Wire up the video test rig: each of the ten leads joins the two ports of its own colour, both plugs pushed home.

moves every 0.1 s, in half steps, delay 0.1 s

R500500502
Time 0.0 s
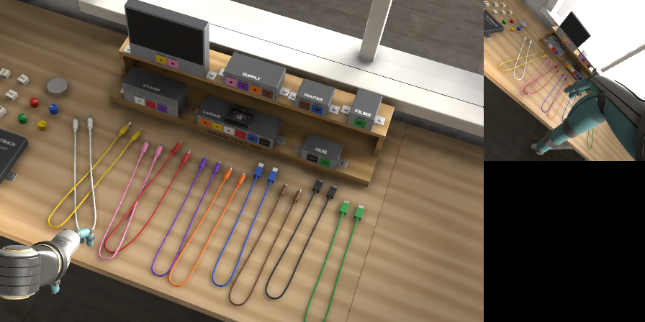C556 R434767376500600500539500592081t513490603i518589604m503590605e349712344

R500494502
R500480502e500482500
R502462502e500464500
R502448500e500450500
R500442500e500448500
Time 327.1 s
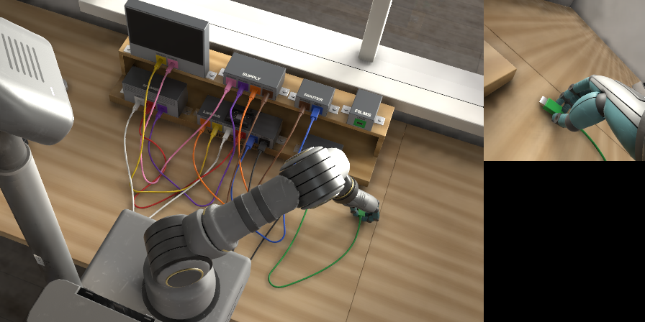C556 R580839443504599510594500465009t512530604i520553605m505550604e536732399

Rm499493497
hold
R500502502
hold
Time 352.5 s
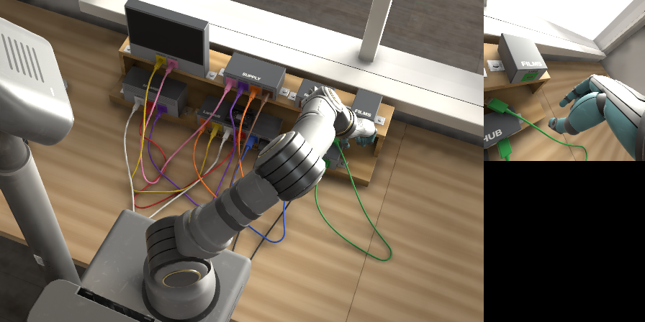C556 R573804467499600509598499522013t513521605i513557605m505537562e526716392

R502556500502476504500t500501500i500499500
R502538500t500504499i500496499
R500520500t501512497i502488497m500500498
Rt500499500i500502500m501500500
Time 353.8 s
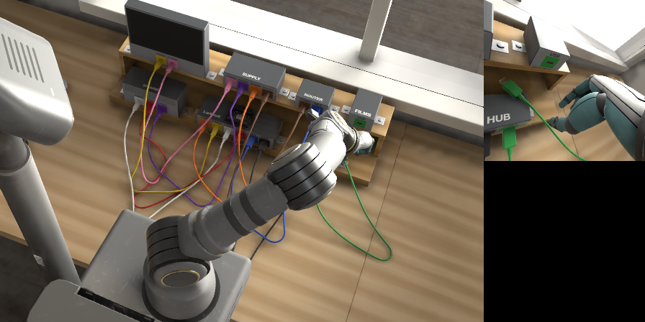C556 R573814468496599510594500535011t512523605i513556605m505537562e530720393

R493540513
R497538506
R500532502
R502524500
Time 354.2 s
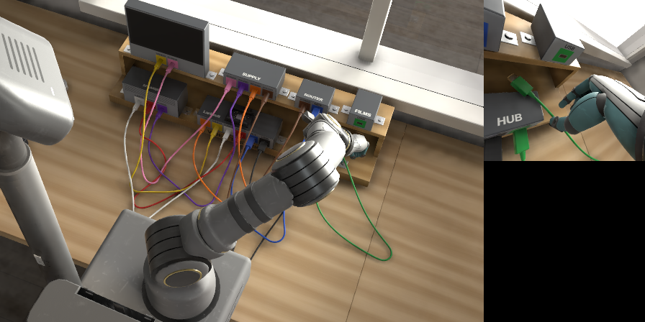C556 R572822470496599510595500533011t512523605i513556605m505537562e533725397

R500516500
hold
hold
hold
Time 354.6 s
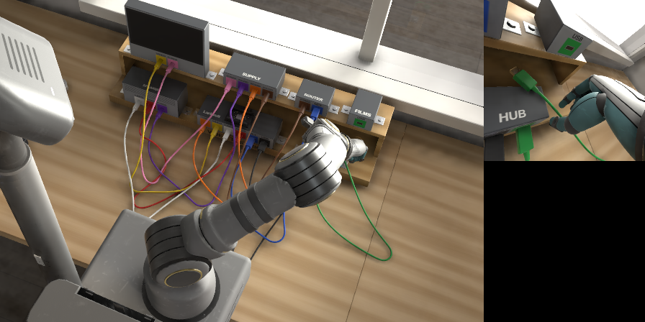C556 R572825470496599510595500533011t512523605i513556605m505537562e533727397

Rt500505500i500496500
Rt500506500i500495500
Ri500495500
Rt500505500i500495500
Rt500505500i501495500
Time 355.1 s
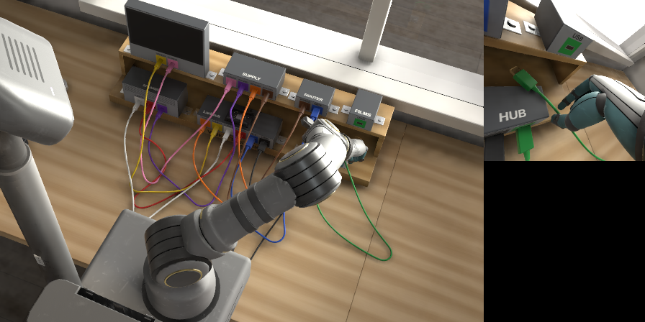C556 R572825470496599510594500533003t513528605i513551605m505537562e533727397

Rt500505500i501495500
Rt500505500i501494500
Rt500505500i500495500
Rt500506500i501494499
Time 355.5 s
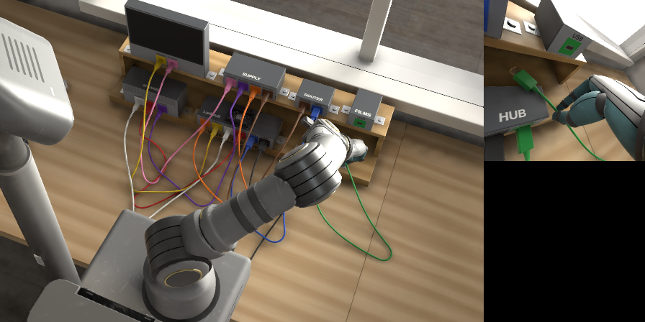C556 R572825470496599510594500533000t513532605i514546606m505537562e533727397

Rt500507499i501493498
Rt500507498i501494498
Rt501509497i502489497m500500499
Rt501512495i502486495m500500497
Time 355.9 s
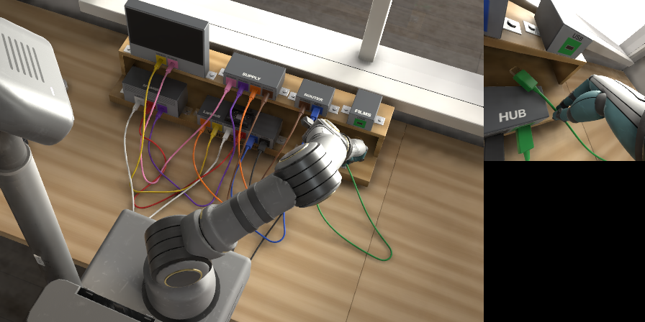C556 R572825470496599510594500533000t513534606i514547606m505537562e533727397

Rt501512496
Rm500500497
Rm500500497
hold
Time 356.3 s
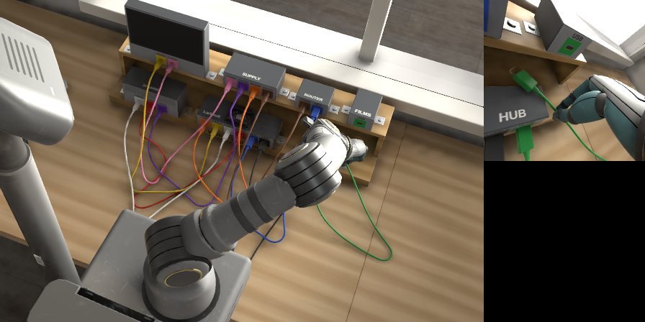C556 R572825470496599510594500533000t512534605i513546606m505537559e533727397

Rm500500497
hold
Rm500500497
hold
Rm500500498
R502500496m500501498
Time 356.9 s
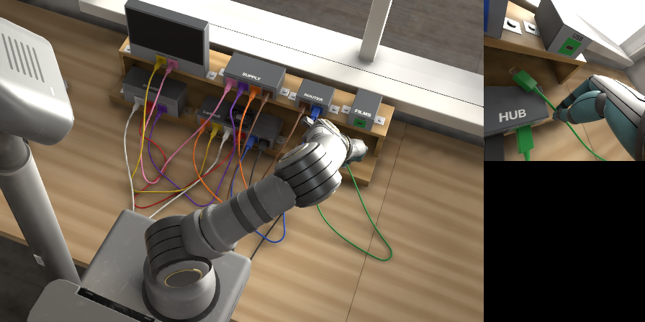C556 R572825470496599510594500533000t512534605i513546606m505537554e533727397

R508498479500502500500
R514496460
R522494439500504500500e500484462
R525498429500506500500
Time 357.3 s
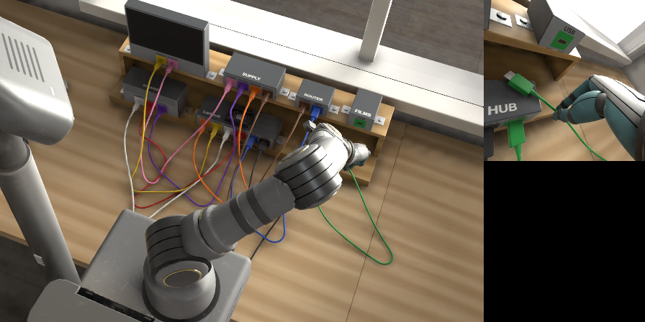C556 R574824466497599510595500532000t512534605i513546606m505538553e533725396

R526504423500508500500
R524512423500512500500
R522518423498514500500
R523524425498516500500
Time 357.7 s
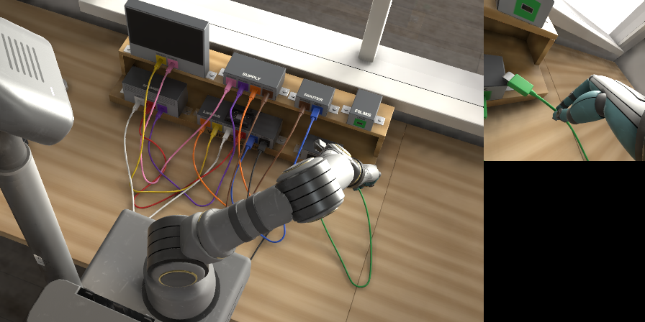C556 R579826450497599511597500525000t512534605i513546606m505538553e533723386

R521530428498518500500
R517536428500518500500
R513538430500518500500
R510540437500516500500
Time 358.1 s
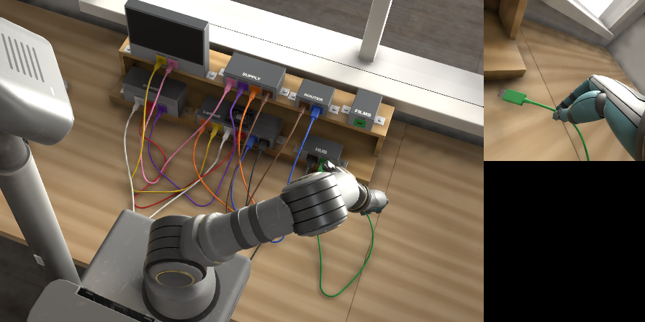C556 R582831439498599510599500516000t512534605i513547606m505538553e535724382

R509536451500512500500
R507530467500508500500
R504524478500506500500
R503518488
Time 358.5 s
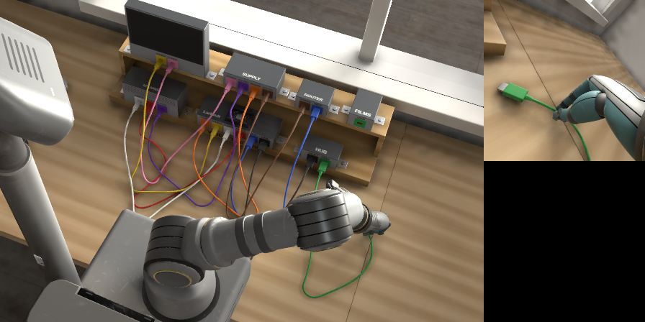C556 R583837430499599511600500509000t512534605i513547606m505538553e537728378

R501510494
R500504498500502500500
hold
R500502500
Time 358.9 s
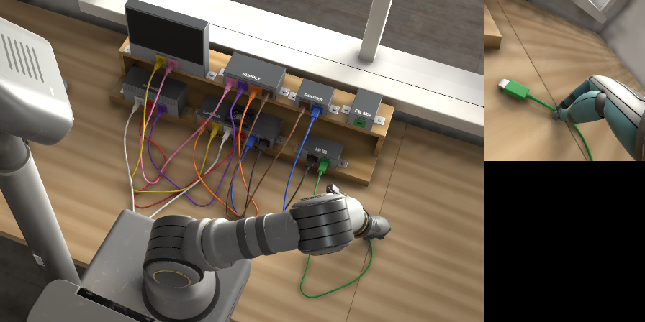C556 R584839429499599511600500507000t512534605i513547606m505538553e538730377

hold
Rt501511496i502487496
Rt501503498i501495498m500499503
Rt501491499i500507499m500500505
Rt500485499i499514499m500498507
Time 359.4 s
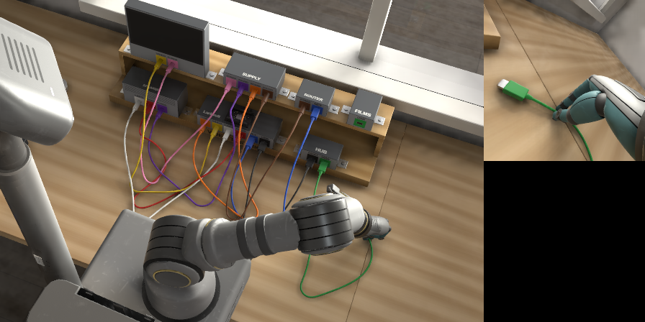C556 R584839429499599511600500507000t513532605i514546606m505537555e538730377

Rt500484499i499517498m500499507
Rt500487499i499516498m500500505
Rt500490499m500500502
Ri500502501m500501501
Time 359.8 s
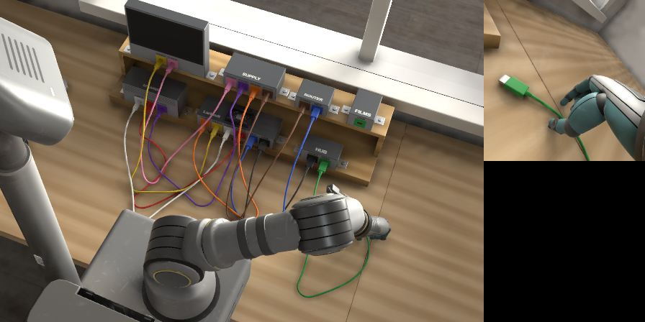C556 R584839429499599511600500507018t513518604i513562604m505536562e538730377

R500496500t500496500i500498501
R500482500t500501501i500497501
R500466498t500504501i500497501
R501450492
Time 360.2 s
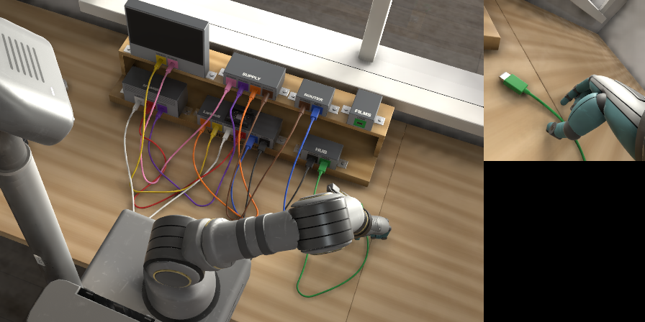C556 R584837428499599511600500507022t513514604i513562605m505537562e538729377

R501446488i500499500
R501450486
R501464488
R501478492
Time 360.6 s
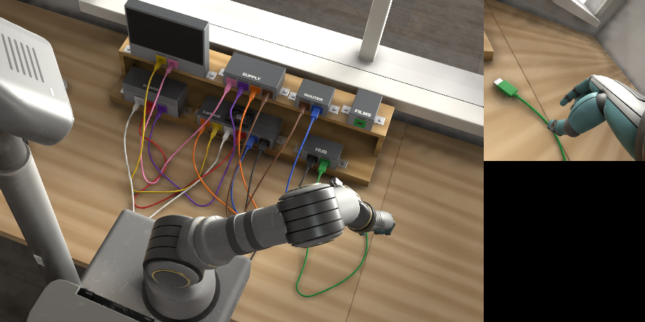C556 R584828426499599511600500507018t513518604i513560605m505537562e533721376

hold
hold
hold
hold
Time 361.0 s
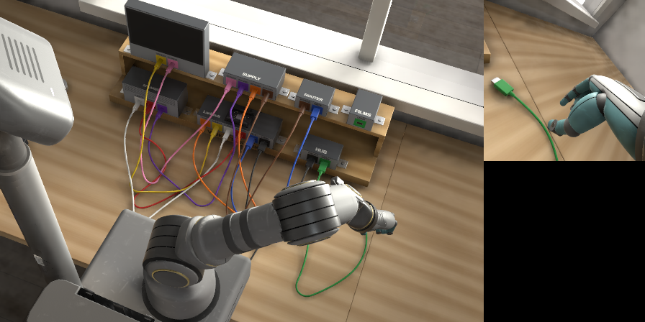C556 R584827425499599511600500507018t513518604i513560605m505537562e531719375

hold
R500500502
hold
hold
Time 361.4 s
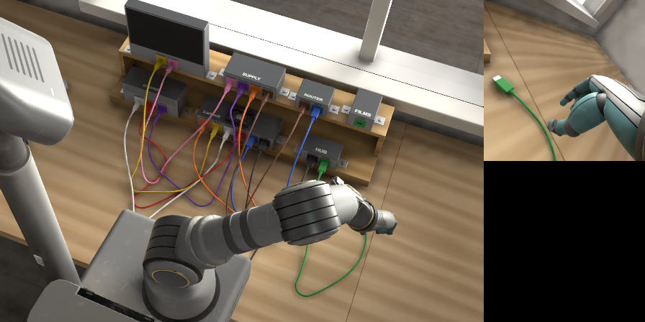C556 R584827426499599511600500507018t513518604i513560605m505537562e531719375

hold
Rt500499501i500503501m500500502
Rt500492501i501511501m499501513
Rt500482501i503520501m498512531
Rt500476499i505523499m499538539
Rt500479498i505517498m500550529
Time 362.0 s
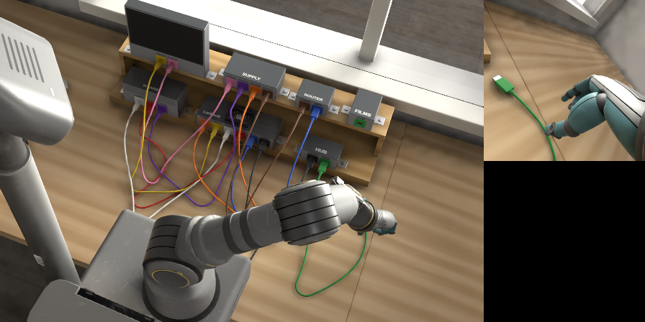C556 R584827426499599511600500507039t513507606i514575607m504541584e531719376

Ri505510498m502541513
Rm502523502
hold
hold
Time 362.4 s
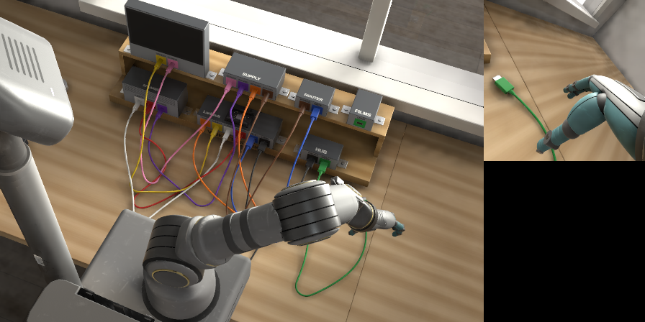C556 R584827426499599511600500507081t513490603i520589604m505589606e531719376

R501502510503492506500t500509501i500492501m500494499
R502500520505486512500t500515501i500487501m500488499
R502490542505486512500t500515501i500486501
R502476558505492508500t500512500i500489500m500488500
